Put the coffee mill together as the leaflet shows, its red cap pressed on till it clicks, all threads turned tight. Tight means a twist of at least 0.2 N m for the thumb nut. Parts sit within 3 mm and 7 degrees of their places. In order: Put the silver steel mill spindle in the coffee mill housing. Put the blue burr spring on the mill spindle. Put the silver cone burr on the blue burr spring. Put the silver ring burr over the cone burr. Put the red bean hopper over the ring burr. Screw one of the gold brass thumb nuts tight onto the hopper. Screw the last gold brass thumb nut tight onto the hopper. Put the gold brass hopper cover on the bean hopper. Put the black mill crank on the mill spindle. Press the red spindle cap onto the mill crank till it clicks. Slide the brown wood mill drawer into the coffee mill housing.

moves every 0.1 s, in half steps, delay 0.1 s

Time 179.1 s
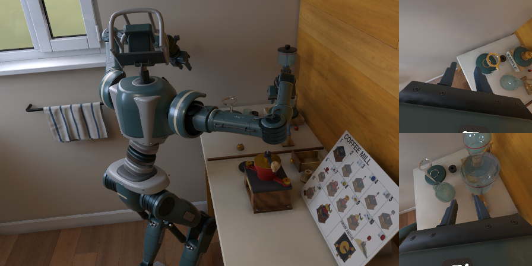C530 R581680618501572570600501497038e553652511 L474659687532577554586500449042e388615689

R591536507512490497500
R586540511512488497500
R580544515513488499500
R562550520510492498500e523508558
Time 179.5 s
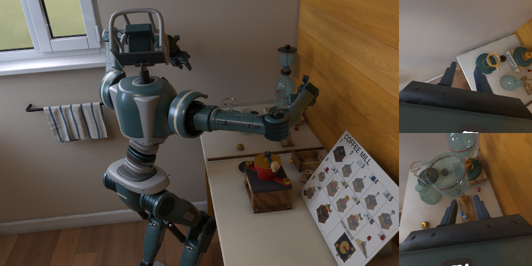C530 R600688619495565576600501506038e556653518 L474659687532577555586500449042e388615689

R545552525508494499500e519512553
R527552530e515516548
R517556532504498499500e514520546
R512556536504498499500e510522546
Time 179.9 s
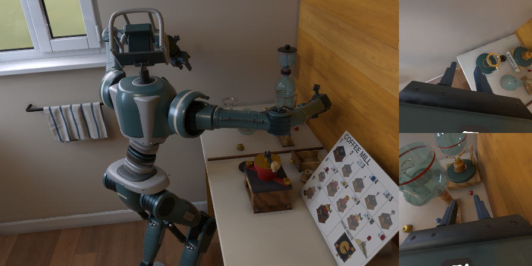C530 R610699624491560580599500511038e561656530 L474660687532577554586501449042e388615689

R510556535502498499500
R505552535502498499500
R502544532
R497540531
